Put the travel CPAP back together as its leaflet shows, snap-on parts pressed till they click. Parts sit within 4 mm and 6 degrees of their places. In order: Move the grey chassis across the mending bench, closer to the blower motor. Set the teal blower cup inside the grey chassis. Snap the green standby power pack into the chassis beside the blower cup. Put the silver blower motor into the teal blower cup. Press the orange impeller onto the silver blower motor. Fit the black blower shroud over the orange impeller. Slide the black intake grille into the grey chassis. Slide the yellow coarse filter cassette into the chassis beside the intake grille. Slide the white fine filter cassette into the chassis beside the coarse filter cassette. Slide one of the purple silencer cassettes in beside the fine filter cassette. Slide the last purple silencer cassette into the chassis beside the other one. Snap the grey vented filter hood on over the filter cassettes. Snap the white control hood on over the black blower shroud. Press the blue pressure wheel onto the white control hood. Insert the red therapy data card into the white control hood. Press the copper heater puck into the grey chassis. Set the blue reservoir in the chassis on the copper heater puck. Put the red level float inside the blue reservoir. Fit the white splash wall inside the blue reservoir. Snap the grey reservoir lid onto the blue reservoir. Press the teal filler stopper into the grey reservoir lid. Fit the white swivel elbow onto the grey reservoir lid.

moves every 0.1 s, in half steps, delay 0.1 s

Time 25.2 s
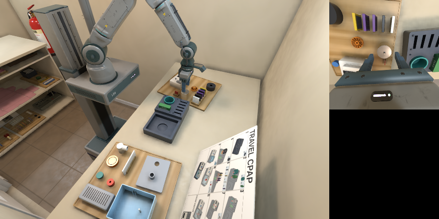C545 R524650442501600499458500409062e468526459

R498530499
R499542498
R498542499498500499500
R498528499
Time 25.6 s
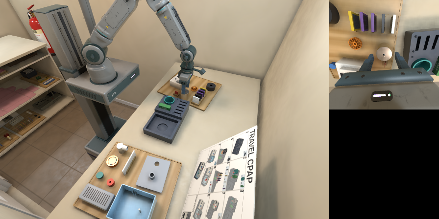C545 R524655442500600500458500409062e471528459

R500512500500500500483
hold
hold
hold
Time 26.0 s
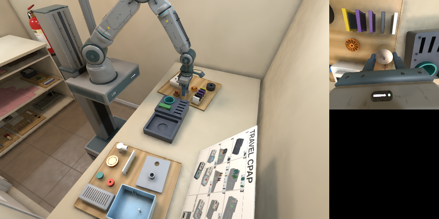C545 R524659442500600499458499409049e473530459

R500498500
R500480500
R499454498e474476511
R484426485
R464412467
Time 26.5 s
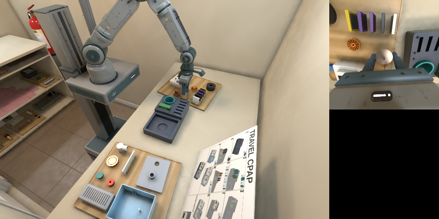C545 R524655442500600499458499409049e470528460

R439420443
R420438429
R414458423
R416468424
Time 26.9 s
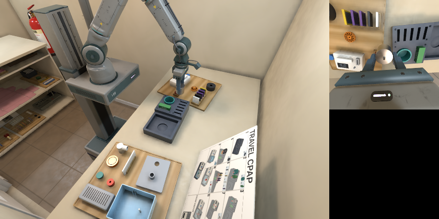C545 R513640432501600499458500409049e457517456

R435498442
R464526467
R487536488
R497524497
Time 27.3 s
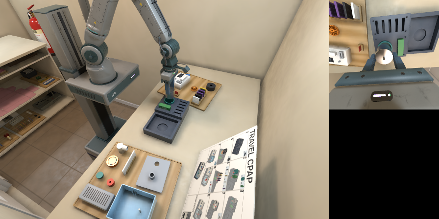C545 R500637421501600500458500409049e450513449

R500510500498498499500
hold
R502498501500500500500
hold
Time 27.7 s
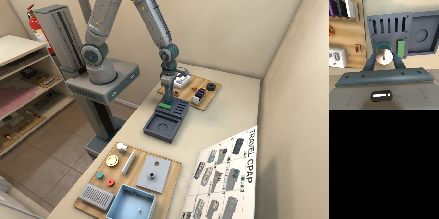C545 R499642420500600499459499409049e453514449

hold
R498500501
R498502501502500501500
R498502501
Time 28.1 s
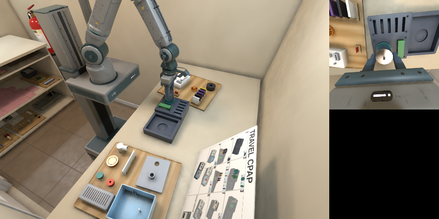C545 R499642420500600499459499409049e453514449

R500502500
R500506500
R500512500
R500524500
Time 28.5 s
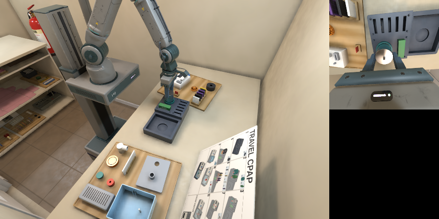C545 R499643421500600500459500409049e453514448

R500532500
R498538499
R500536500
R498528499500502500500
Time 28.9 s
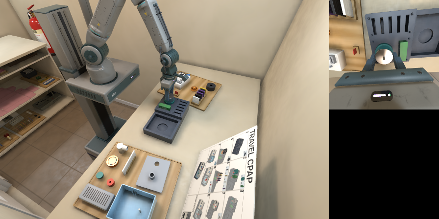C545 R499648421500600500459500409049e458517447

R500516500
R499506502
hold
R500500500
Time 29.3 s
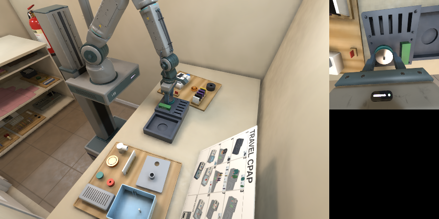C545 R499653421500600500458500409049e460520445

hold
hold
R500502500500500500513
hold
hold
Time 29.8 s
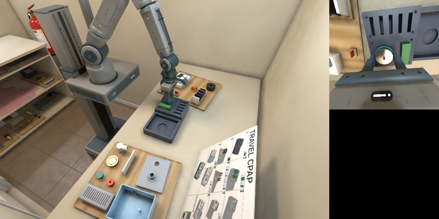C545 R499653421500600499458499409062e460520446

hold
R498484499
R500456500
R507426506
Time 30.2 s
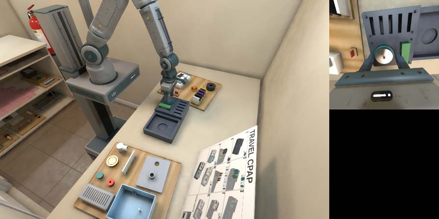C545 R499653421500600500458499409062e460519446

R519406520
R542430541
R567486565
R585538582500498500492
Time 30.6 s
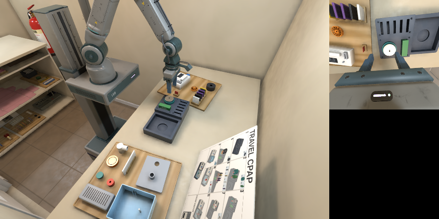C545 R504637426500600499458500409062e451513451

R591558590e575556551
R589558590e574560553
R589556590
R591558588
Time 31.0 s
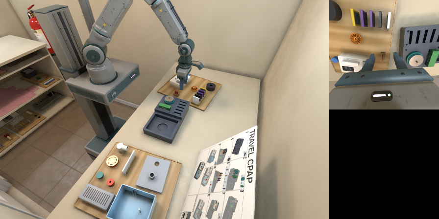C545 R523647444500600499459499409054e464522460

R589556588
R574554575
R552550552
R528538527
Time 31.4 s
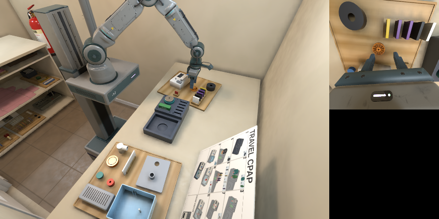C545 R539659460500600499459499409054e476537470

R512518510
hold
hold
hold
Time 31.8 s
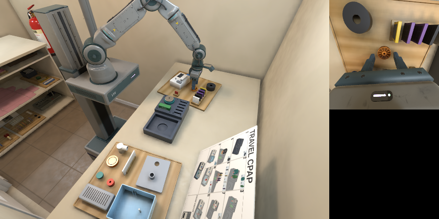C545 R542662462501600499459499409054e480542471

hold
R500522500
R501540498
R501536498
R501512498500500500485
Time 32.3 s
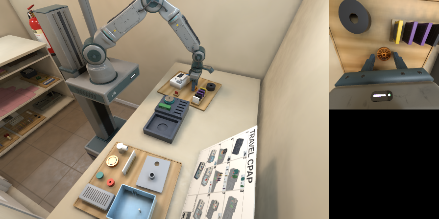C545 R542666462501600499459500409054e481544471

hold
hold
R500500500
R498496499
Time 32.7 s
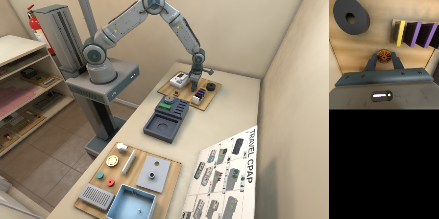C545 R542668462501600499459500409043e482545471

R498478499
R497460497
R484452485
R466456467
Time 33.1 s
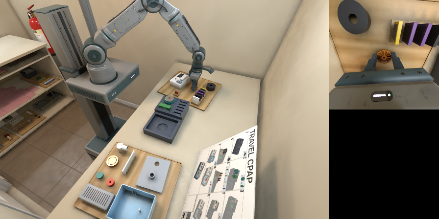C545 R542664462501600499459500409043e480543471

R442458442
R424458422
R415456413
R413458413
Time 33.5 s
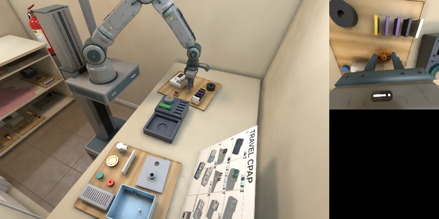C545 R533656454501600499459500409043e473531465

R413458413
R411458412e443450461
R413458413
R417464418
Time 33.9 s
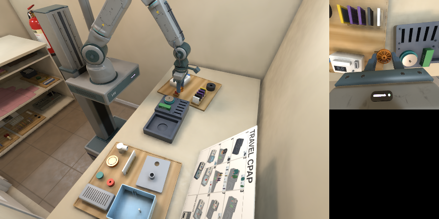C545 R513647434501600500459500409043e461520455

R438488439
R460512459
R482522482
R495518495
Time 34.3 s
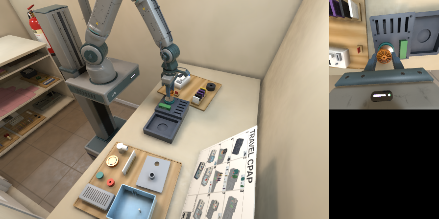C545 R500644421500600500458500409043e454515448

hold
hold
hold
hold
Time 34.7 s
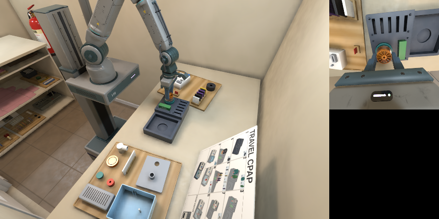C545 R499646421500600499459500409043e455516448

R502502501500502500490
R502504501
R500508500
R500514500
R500518500
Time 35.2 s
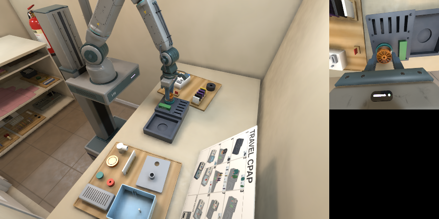C545 R499647421500600499458500409042e456516448

R500518500
R500520500
R498522499
R498528499
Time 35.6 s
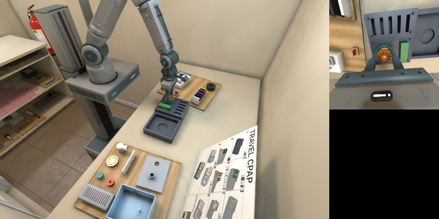C545 R499650421500600499458500409042e458518447

R498536499
hold
R499532502
R499516502
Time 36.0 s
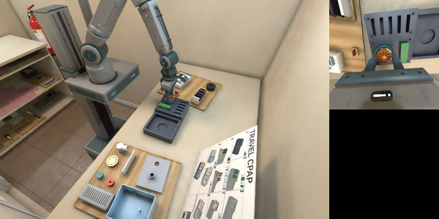C545 R499650421501600499458500409042e459518446

R498502501
R498498501
hold
hold
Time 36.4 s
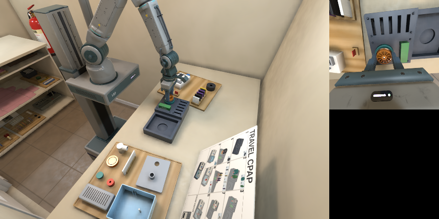C545 R499650421501600499458499409042e458518447

hold
R501498498499500502512
hold
hold
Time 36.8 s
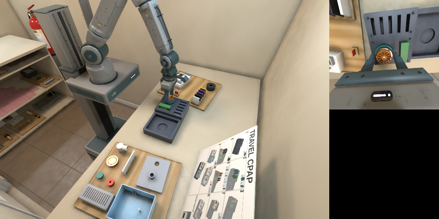C545 R499650421500600499458499409054e459518447

hold
R500496500
R500478500
R503458503
R525458515
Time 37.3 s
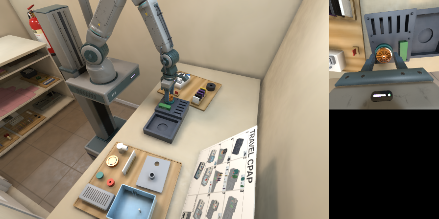C545 R499649421499600499458499409054e458517447

R549474533
R583498553
R606512566500500500517
R618520575
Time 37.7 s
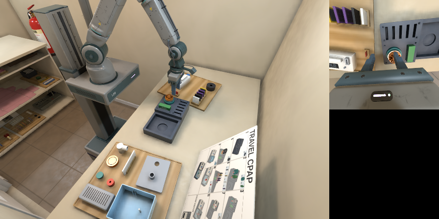C545 R511643428499600499458499409054e458517452

R622520576
R619520578501500498500
R620520576
R620520576e559578542
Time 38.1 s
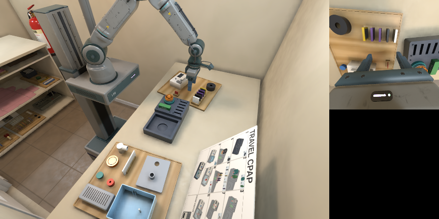C545 R533647441499600499458499409071e471529460

R622518574e559586540
R620520574e559596534
R613524570e555604524
R581538550
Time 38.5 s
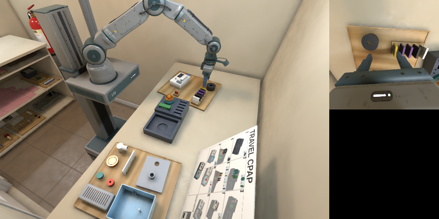C545 R560651459500600499458498409071e483546468

R548546530
R520534510
R506514502
hold
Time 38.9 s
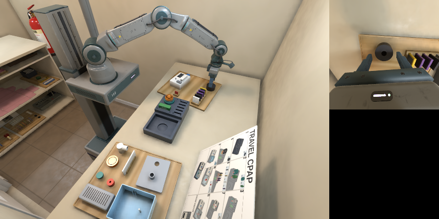C545 R569658464500600498458499409071e490561470

hold
hold
R500518500
R500534500
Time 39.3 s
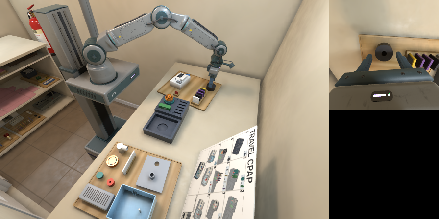C545 R569658464500600499458499409071e490561470

R500544500
R501538498501500498500
R498524499
R500508500501500498483
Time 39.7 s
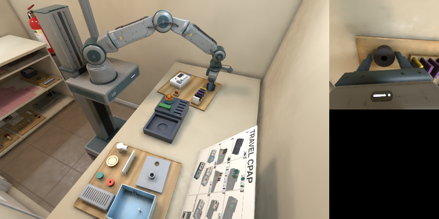C545 R569666464501600499458499409071e492566470

R500500500500500500500
hold
hold
R501494498
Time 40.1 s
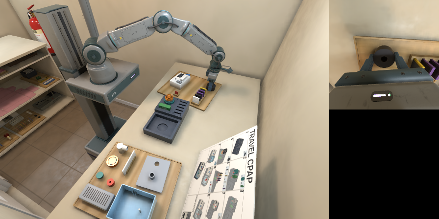C545 R569667464501600499458500409058e492566469

R500470500
R497440497
R479412488
R454404472
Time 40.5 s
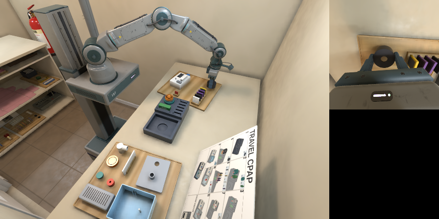C545 R569661464501600499458500409058e490562469

R421428450
R396462435
R382484427
R380484426
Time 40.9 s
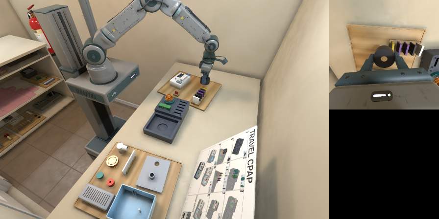C545 R552647454502600499458500409058e481542466

R380484426e440426470
R382486425e440436468
R382486425499498502500e441442465
R382486425
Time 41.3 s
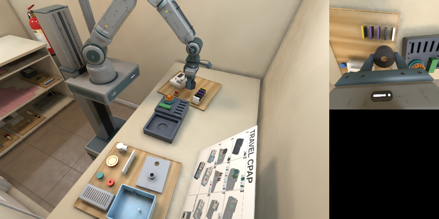C545 R531644441501600499458500409058e468526460

R382486425
R387488428
R412500444
R442514463
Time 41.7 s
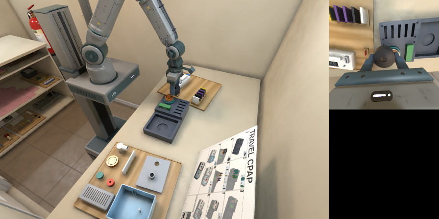C545 R504641424501600500459500409058e456516451

R474520482
R491516493
R498508499
hold
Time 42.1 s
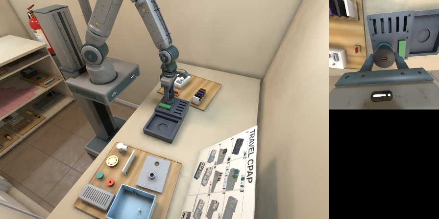C545 R499645421500600499459500409058e454515448

hold
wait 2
R499502502
hold
R498504499501500498500
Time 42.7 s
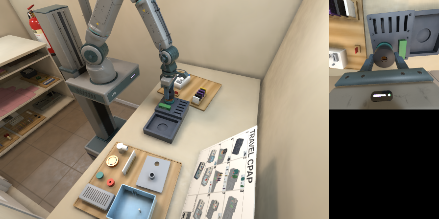C545 R499645421500600499459500409058e454515448

R500510500
R500514500
R500516500
R500512500
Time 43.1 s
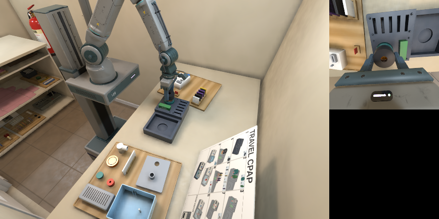C545 R499647421501600500459500409058e455516447

R501510498
R501508498
R500506500
R501502502
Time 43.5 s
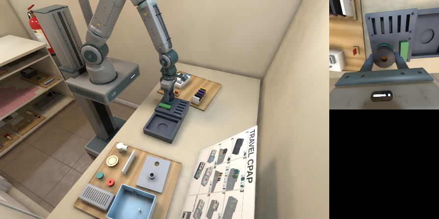C545 R499649421501600500459500409058e457517446

R499502504
R497502503
R496502499
hold
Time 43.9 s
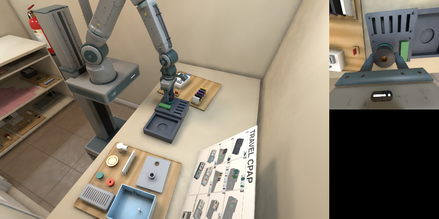C545 R499649421501600499459500409058e457517447

R501502496
R502500499
R502502501
R499506502
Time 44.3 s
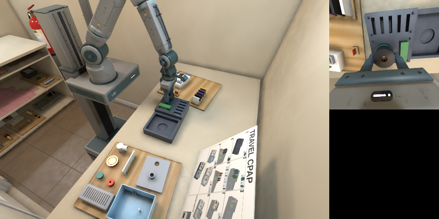C545 R499649421501600500459500409058e457517446

hold
hold
hold
R500504500500500500490
R500508500
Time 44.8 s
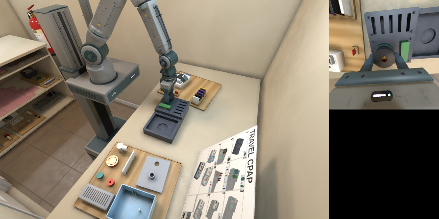C545 R499650421501600500459500409058e458518446

R500516500
R500520500
R500528500
R500536500
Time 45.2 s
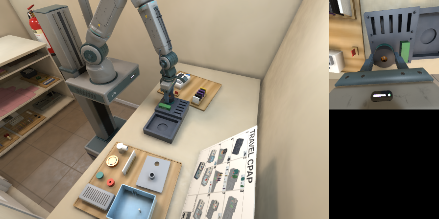C545 R499651421502600499459500409058e459518446

R499536502
R499534502
R499520502
R499504502
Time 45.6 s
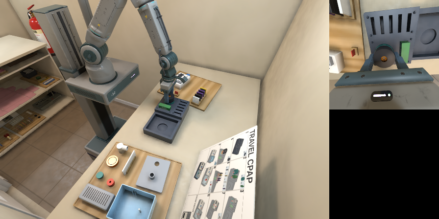C545 R499652421502600499459500409058e459518446

R499502502
hold
hold
R500502500500500500513
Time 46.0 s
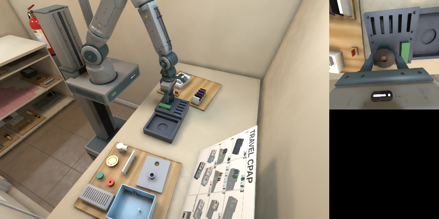C545 R499651421501600499459500409058e458518446

hold
hold
hold
R500484500
R500458500
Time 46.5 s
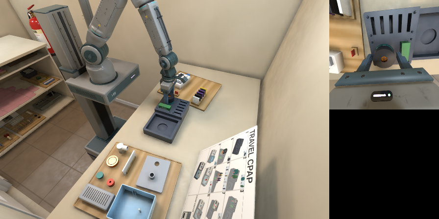C545 R499652421502600499459500409071e459518446

R506424502
R515398504
R544418513499504502500
R585474522499510502500
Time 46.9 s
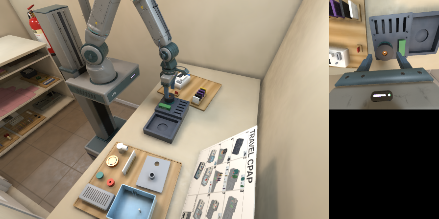C545 R500641421502600499459500409071e450512449

R614530531501514502460
R624554533502514501460e599570524
R619556534500512500460e595578525
R619554534500512500485e589584523
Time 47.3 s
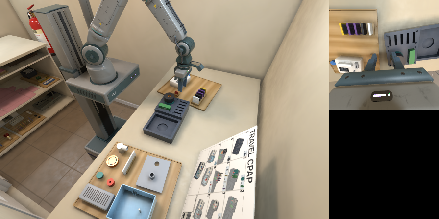C545 R517637426500600499452500412043e461520453

R604554530500510500500
R572552518501508498500
R538540511
hold
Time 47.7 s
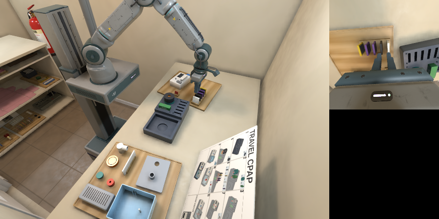C545 R539648432499600499446499416015e477535457

R504506501
hold
hold
R500516500
